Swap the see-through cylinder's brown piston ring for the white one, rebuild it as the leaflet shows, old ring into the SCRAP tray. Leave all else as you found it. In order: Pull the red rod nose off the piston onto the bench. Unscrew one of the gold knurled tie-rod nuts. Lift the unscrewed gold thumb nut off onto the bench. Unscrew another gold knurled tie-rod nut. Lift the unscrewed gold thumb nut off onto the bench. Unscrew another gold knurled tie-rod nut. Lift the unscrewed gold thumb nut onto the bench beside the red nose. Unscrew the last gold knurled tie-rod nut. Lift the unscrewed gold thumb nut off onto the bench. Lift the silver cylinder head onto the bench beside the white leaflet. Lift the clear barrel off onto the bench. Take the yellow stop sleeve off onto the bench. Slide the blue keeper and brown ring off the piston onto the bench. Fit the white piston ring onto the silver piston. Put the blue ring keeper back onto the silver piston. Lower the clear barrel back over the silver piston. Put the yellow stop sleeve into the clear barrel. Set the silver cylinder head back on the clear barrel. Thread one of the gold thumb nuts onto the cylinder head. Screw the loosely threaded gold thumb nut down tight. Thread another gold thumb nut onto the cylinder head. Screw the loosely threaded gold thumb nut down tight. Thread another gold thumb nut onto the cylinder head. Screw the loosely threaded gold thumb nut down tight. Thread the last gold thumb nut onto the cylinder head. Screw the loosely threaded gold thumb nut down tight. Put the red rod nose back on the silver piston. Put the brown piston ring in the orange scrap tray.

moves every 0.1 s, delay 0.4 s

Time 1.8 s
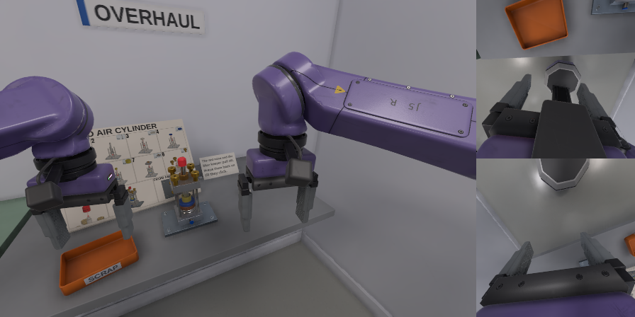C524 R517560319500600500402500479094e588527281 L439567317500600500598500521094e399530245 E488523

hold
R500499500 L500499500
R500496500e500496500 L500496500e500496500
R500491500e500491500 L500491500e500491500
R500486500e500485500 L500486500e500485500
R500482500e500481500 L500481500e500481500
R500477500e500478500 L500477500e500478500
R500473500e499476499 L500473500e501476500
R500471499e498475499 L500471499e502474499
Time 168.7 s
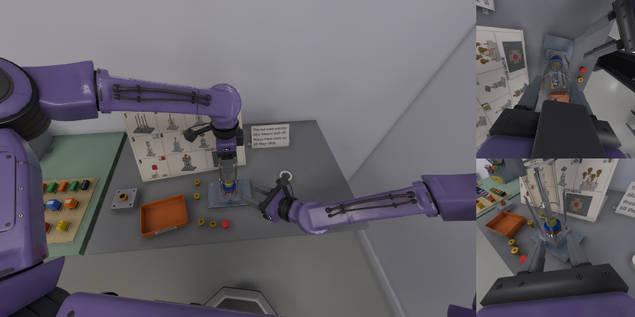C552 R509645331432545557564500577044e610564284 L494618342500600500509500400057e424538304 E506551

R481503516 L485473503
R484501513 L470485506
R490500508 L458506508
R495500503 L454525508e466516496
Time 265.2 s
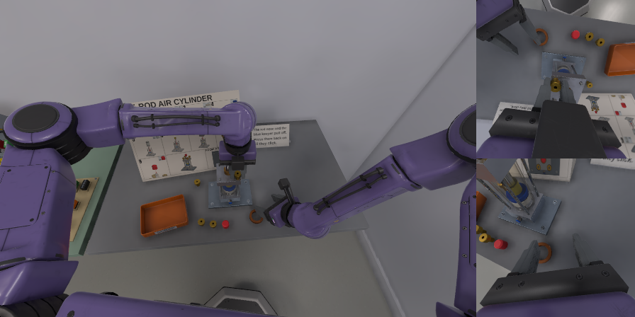C552 R525657327461573556582500557065e585543292 L501628336500600500400500509022e422561312 E506551

Re500500500 L499500499500567500500e499522500
L499500499500564500500
L499500499500553500500e499520499
L500500499500540500500e503533498
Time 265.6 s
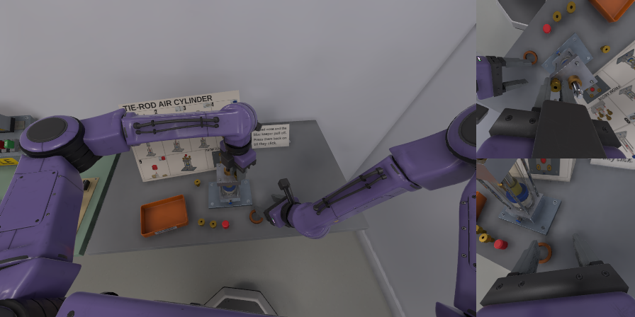C552 R525658327461573556582500557065e585543292 L502628336500600500442500582022e421568312 E506551

L499500500500522500500e505533498
L499500500500509500500
hold
hold
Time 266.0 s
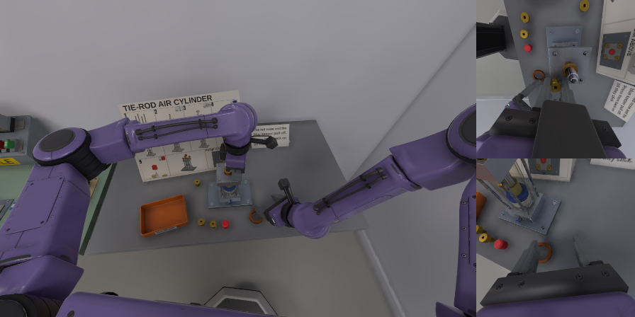C552 R525658327461573556582500557065e585543292 L501628336500600500520500598022e420576312 E506551

hold
L499500500500500500510
L499500500500500500508
hold
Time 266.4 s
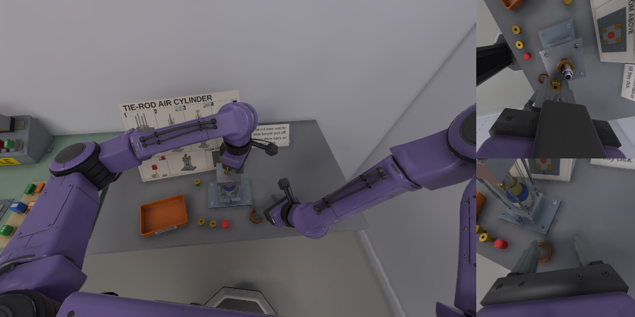C552 R525657327461573556582500557065e585543292 L501628336500600500539500592022e422584312 E506551

hold
L501493499
L501480499
L498469502500494500500
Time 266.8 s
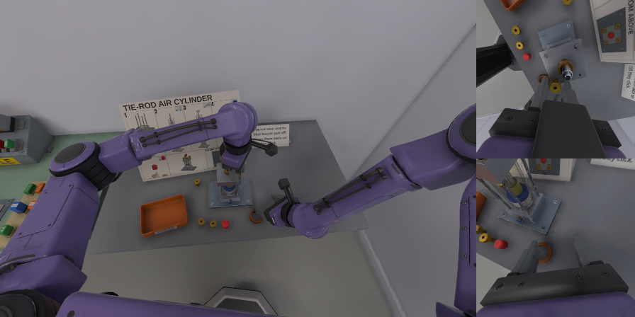C552 R525657327461573556582500557065e585543292 L501628336500600500539500592030e422584312 E506551

L494464508500484500500
L487465515500470500500e493472500
L482467523500456500500e490471497
L478471527500446500508e488469495
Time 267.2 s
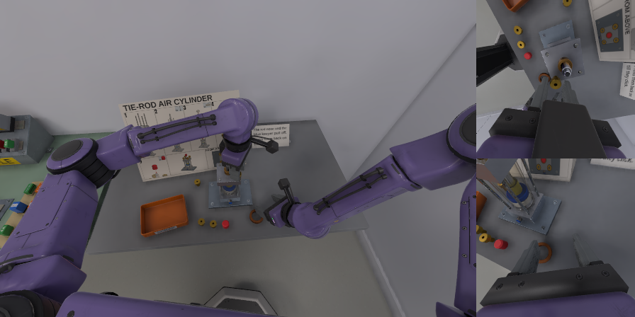C552 R525657327461573556582500557065e585543292 L501623336500600500539500592030e422582312 E506551

L477475528500442500500e489470494
L477484524500441500500
L477495519500441500500
L478508513500441500500e486490493
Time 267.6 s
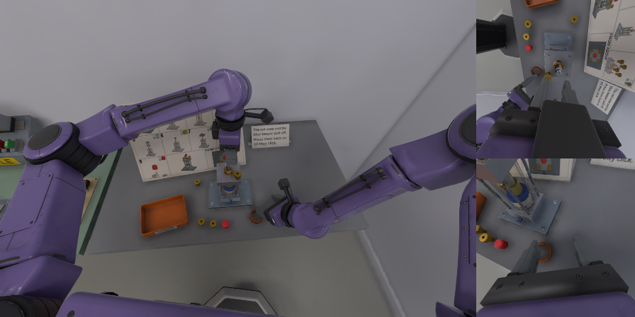C552 R525658327461573556582500557065e585543292 L496611342500600500497500600030e420572312 E506551

L478521509500441500500
L478533505500441500500
L478540502500441500500e483505493
L479543500500442500500e483508493
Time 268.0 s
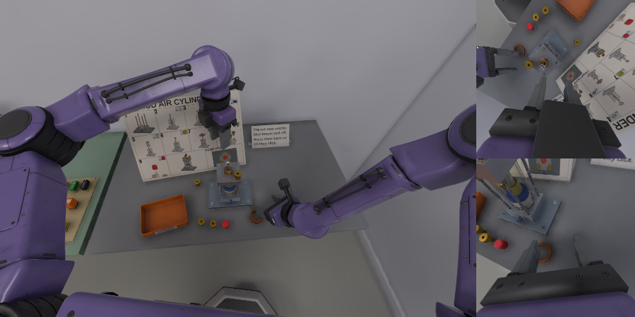C552 R525657327461573556582500557065e585543292 L489605350500600500435500576038e416561310 E506551

L479544499500442500500e484509493
L479545499500441500500e487507494
L479545499500441500500e489508495
L480544499500441500500e490507495
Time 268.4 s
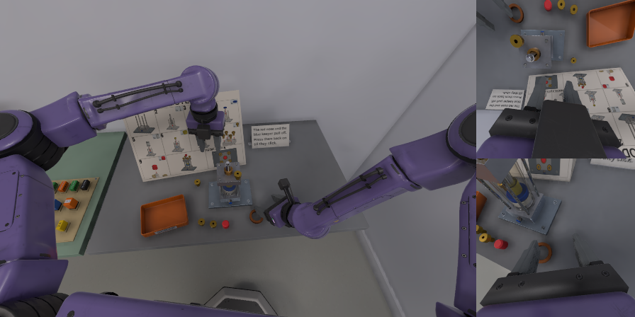C552 R525658327461573556582500557065e585543292 L480618353500600500400500499038e410561307 E506551

L480544499500441500500e490509495
L480544499500444500500e492510496
L481544499500448500500e495511498
L485540499500460500500e497512499
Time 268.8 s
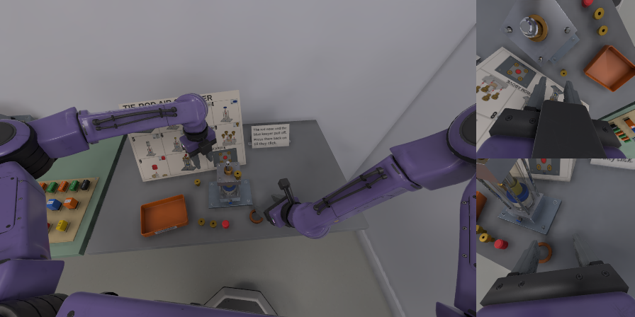C552 R525657327461573556582500557065e585543292 L472635353500600500429500429038e405564305 E506551

L491534500500475500500
L496525500500489500500
L500513500
hold
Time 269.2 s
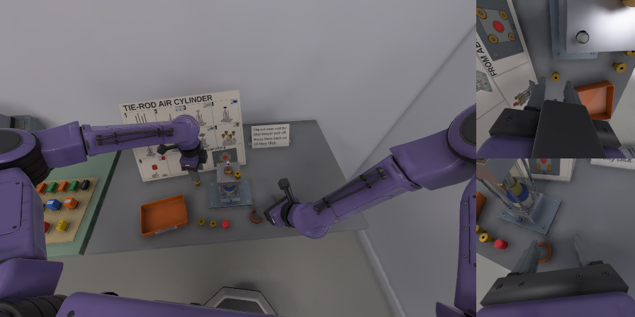C552 R525658327461573556582500557065e585543292 L464652352500600500493500400038e402568304 E506551

L500500500501500500500
hold
hold
hold
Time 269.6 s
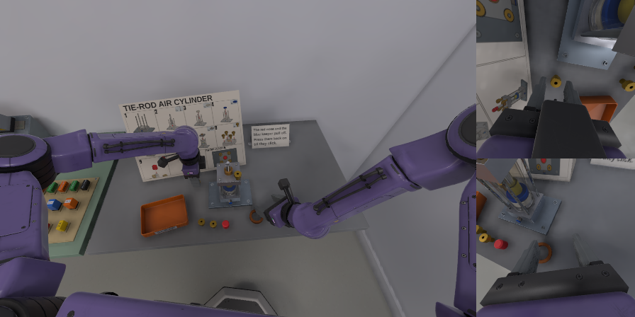C552 R525658327461573556582500557065e585543292 L463661352500600500509500400038e403571305 E506551

L500502500
L500504499
L500506499
L500506499
L499507500
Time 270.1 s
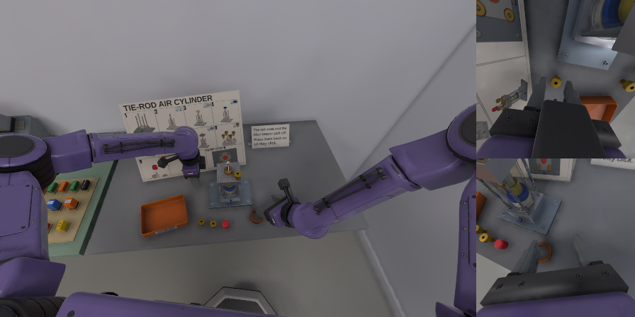C552 R525658327461573556582500557065e585543292 L463661352500600501509500400038e402571305 E506551

L499507500
L500506500
hold
hold
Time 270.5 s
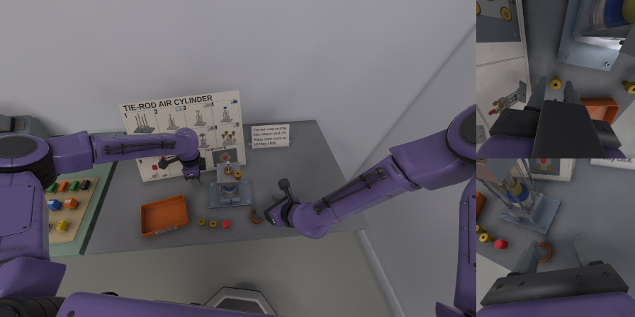C552 R525658327461573556582500557065e585543292 L463663352500600501509501400038e403572305 E506551

L500500500500500500462
hold
hold
hold
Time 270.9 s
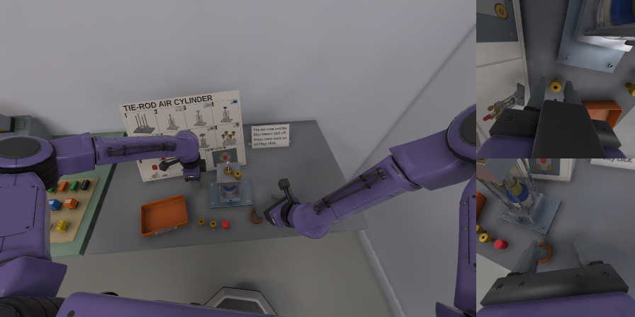C552 R525658327461573556582500557065e585543292 L463665352500600500509500400038e403573305 E506551

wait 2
L501486499500497500500
L502472499500491500500e497488498
L507462499500476500500e498481498
L511461498499460500500e503477500
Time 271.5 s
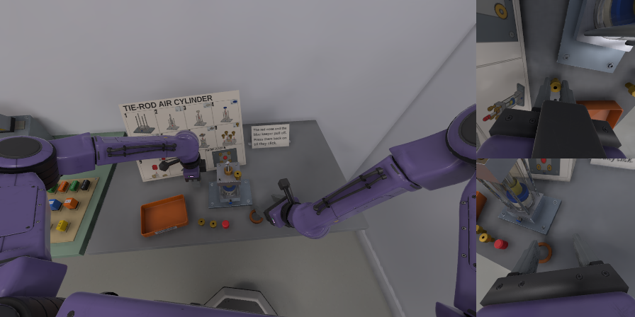C552 R525658327461573556582500557065e585543292 L463665352500600500509500400022e403573305 E506551

L515461498499449500500e508473502
L517463497499445500500e511471502
L517464497499443501500e513472502
L517464498500442500500
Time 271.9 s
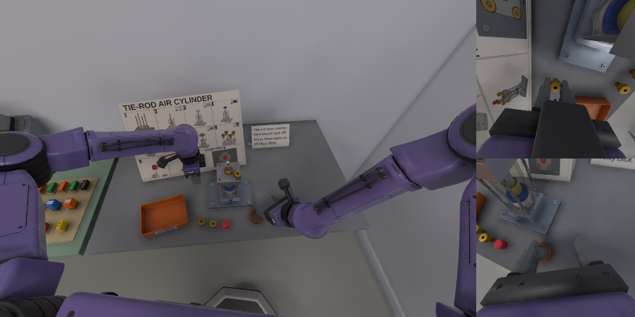C552 R525657327461573556582500557065e585543292 L464656352501600501522501402022e402569304 E506551

L516465498500442500500
L516465498500442500500e516468497
L517465497499442500500e517469496
L517467497500443500500e518469495
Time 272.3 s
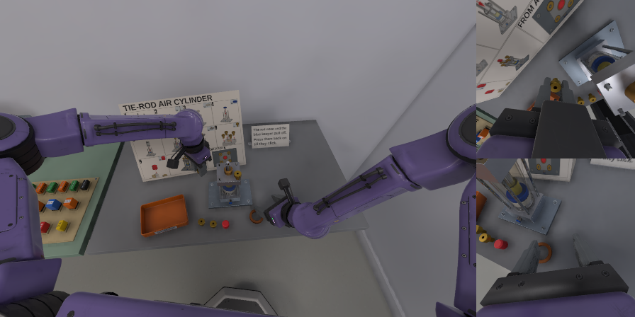C552 R525658327461573556582500557065e585543292 L469642351500600500579500439022e405558305 E506551

L516472498500443500500e520469494
L515477498500443500500e522471493
L514484498500442500500e523475493
L514490498500443500500e523477493
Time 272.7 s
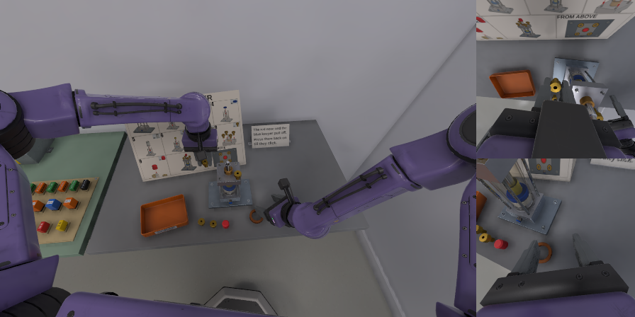C552 R525657327461573556582500557065e585543292 L476629350500600500599500510022e411546304 E506551

L513496498500446500500e524480494
L512500499500451499500e530477491
L508508499501463499500e531480492
L505513500501477500500e527486494
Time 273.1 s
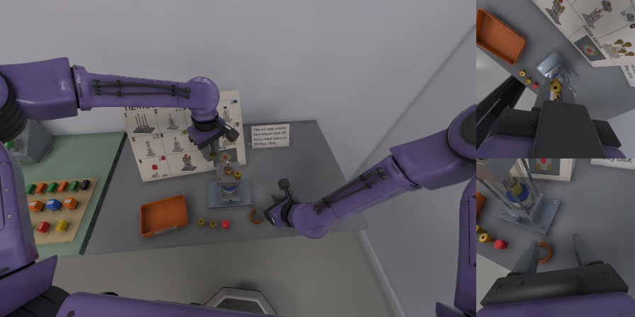C552 R525657327461573556582500557065e585543292 L481620349499600500566500575022e420535301 E506551

L502511499500489500500
L500505500500496500500
hold
hold
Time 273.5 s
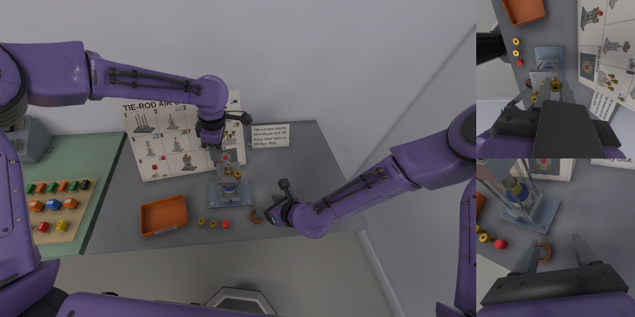C552 R525657327461573556582500557065e585543292 L486620349500600500508500600022e430527298 E506551

hold
L501503499
L501507499e507499500
L500509500e510499500
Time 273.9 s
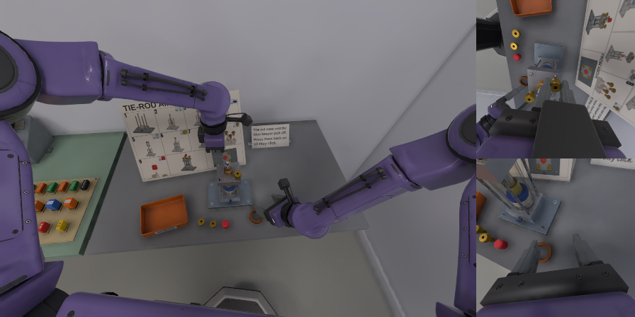C552 R525658327461573556582500557065e585543292 L486623349500600500498500600022e434526298 E506551

L500508500e510498499
L500506500e508499499
L500504499500504500500e508498499
L500501500500525500500e499502502
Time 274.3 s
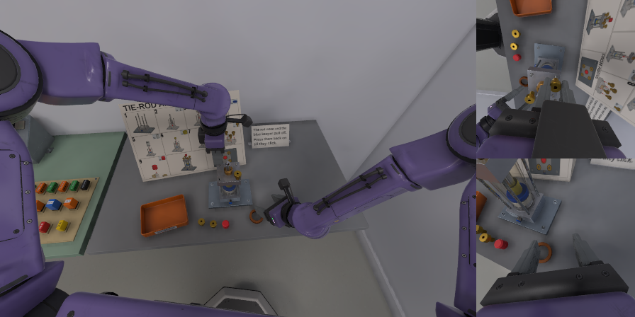C552 R525657327461573556582500557065e585543292 L486624349500600500498500600022e435526298 E506551

L500501499500548500500
L500501499500564500500e477516510
L500501499500568500500
L500501499500569500500e474522512
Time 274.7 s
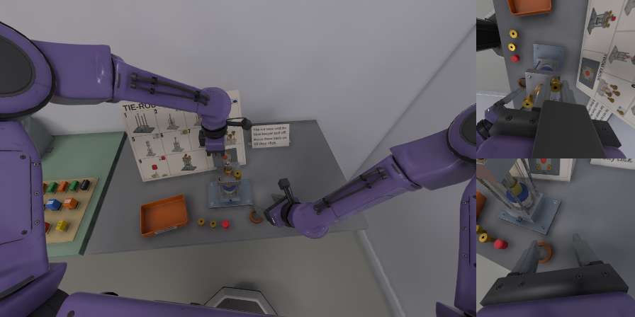C552 R525657327461573556582500557065e585543292 L486627349500600500499500600022e438525298 E506551

L500501499499569500500
L500501499499569500500e477525511
L500501499499568500500
L500501499499568500500e482525508
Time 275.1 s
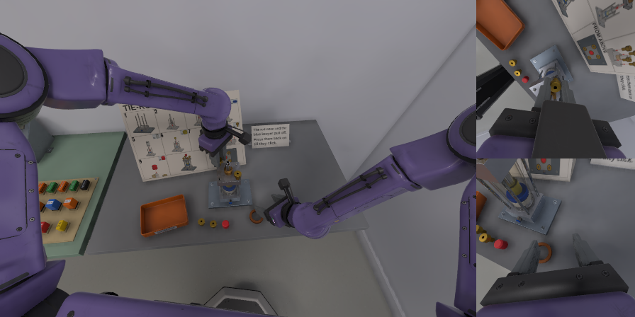C552 R525657327461573556582500557065e585543292 L486627349500600500565500576022e432529300 E506551

L500501499499569500500
L500501499499569500500e486524507
L500501499500569500500
L500501499500569500500e489524506
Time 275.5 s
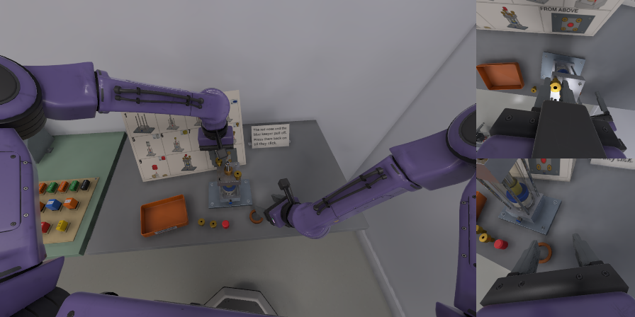C552 R525658327461573556582500557065e585543292 L486627349500600501600500496022e424538304 E506551

L500501499500569500500
L500501499500569500500e491522504
L500501499500569500500e493522504
L500501499500568500500
